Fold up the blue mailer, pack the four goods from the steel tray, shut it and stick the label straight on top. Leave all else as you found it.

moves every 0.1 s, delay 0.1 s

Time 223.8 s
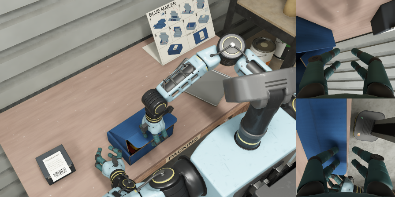C551 R504753404500600500565501424030t518476631i519523631m481523631r481477631e567670438 L455770396458534584410473466026t519521631i519479631m481479631r481521631e451702297

R507521492 L482496519480514502500
R507523492 L482497520480514502500
R507524491 L484498520480514502500
R507526492e492511496 L486499521480514502500
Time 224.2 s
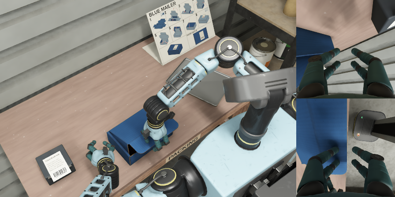C551 R505760401500600500565501424030t519477631i519523631m481523631r481477631e566673437 L448769402471553579407465489026t519521631i519479631m481479631r481521631e451698296

R507527493e492511496 L487499522480514502500
R505519496e494509497 L488500522480514502500
R503505499e498503499 L489501522480514502500
R500489502e502497501 L489502522480514502500
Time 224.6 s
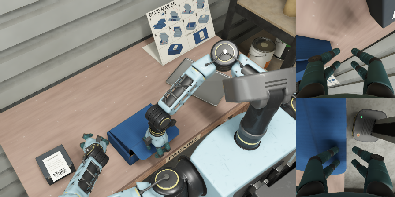C551 R507768399500600500565500424030t519477631i519523631m481523631r481477631e563676436 L443770410481570569408463512026t519521631i519479631m481479631r481521631e448698303

R498477504e505491502 L490502523480514502500
R496471506e506489502 L490502523480515503500e493490549
R494468508e507488502 L491502524480515503500
R492467510e506489501 L494502524480514503500
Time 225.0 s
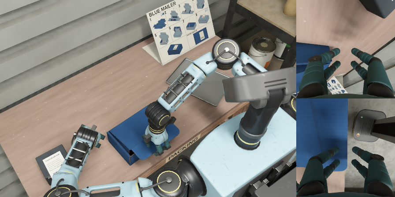C551 R506761401499600500565501424029t518477631i519523631m481523631r481477631e565673437 L438771418491585551414467538026t519521631i519479631m481479631r481521631e445695321

R491466511e505491501 L498503526480514503500
R492465512e505489500 L508505530480513502500
R493465511 L520508536481513502500
R503468499498500498500 L534511540483512502500
